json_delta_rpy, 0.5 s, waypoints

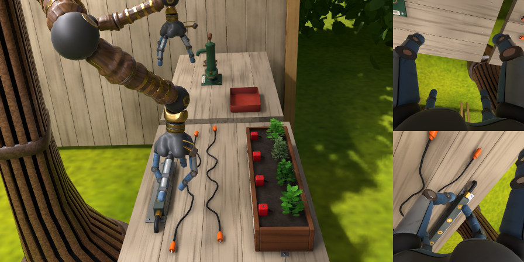R 375 -529 930, -15 -15 -98, -88 47 6, 30, tips 0 -25 179, 146 0 158, 0 25 178, -146 0 158. L 609 366 1066, 0 0 -100, 57 -82 0, 195, tips 0 110 179, 110 0 179, 0 -110 179, -110 0 179. Base. Camera 161 -1708 1731, 22 86 -46, 96 -28 -6

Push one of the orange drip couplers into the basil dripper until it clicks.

{"right": {"position": {"x": 99.8, "y": -138.4, "z": -61.2}, "rotation": {"roll": 9.1, "pitch": -8.7, "yaw": 4.9}, "thumb": {"thumb_x": 0.0, "thumb_y": 0.3, "thumb_z": 0.0}, "index": {"index_x": 0.2, "index_y": 0.0, "index_z": -0.2}, "middle": {"middle_x": 0.0, "middle_y": 0.1, "middle_z": 0.0}, "ring": {"ring_x": -0.3, "ring_y": 0.0, "ring_z": -0.2}}, "left": {"position": {"x": 0.5, "y": -0.2, "z": -0.5}}, "base": {"forward": -0.3, "left": -0.1, "turn_left": 0.0}}
